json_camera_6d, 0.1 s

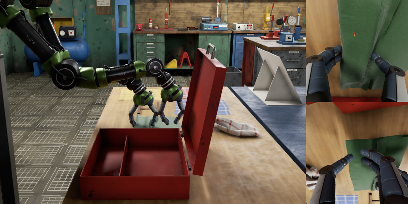R 76 76 1493, 0 96 27, -100 0 2, 18, tips 0 -18 145, 12 17 147, -12 17 147. L -42 95 1634, 1 96 27, 100 0 -2, 67, tips 0 41 146, 12 -43 147, -12 -43 147. Base. Camera 545, 0 -96 -27
{"right": {"position": [0.076, 0.076, 1.493], "rotation": [-0.019, 0.268, -0.963, -1.000, -0.002, 0.019], "gripper": 0.018, "thumb": [0.000, -0.018, 0.145], "index": [0.012, 0.017, 0.147], "middle": [-0.012, 0.017, 0.147]}, "left": {"position": [-0.042, 0.095, 1.634], "rotation": [0.021, -0.267, 0.964, 1.000, -0.001, -0.022], "gripper": 0.067, "thumb": [0.000, 0.041, 0.146], "index": [0.012, -0.043, 0.147], "middle": [-0.012, -0.043, 0.147]}, "base": [0.000, 0.000, 0.000]}

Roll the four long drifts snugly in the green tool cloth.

{"right": {"position": [0.077, 0.076, 1.494], "rotation": [-0.019, 0.266, -0.964, -1.000, -0.004, 0.019], "gripper": 0.018, "thumb": [0.000, -0.018, 0.145], "index": [0.012, 0.017, 0.147], "middle": [-0.012, 0.017, 0.147]}, "left": {"position": [-0.044, 0.097, 1.635], "rotation": [0.021, -0.267, 0.964, 1.000, -0.002, -0.022], "gripper": 0.052, "thumb": [0.000, 0.042, 0.146], "index": [0.012, -0.036, 0.147], "middle": [-0.012, -0.044, 0.147]}, "base": [0.000, 0.000, 0.000]}
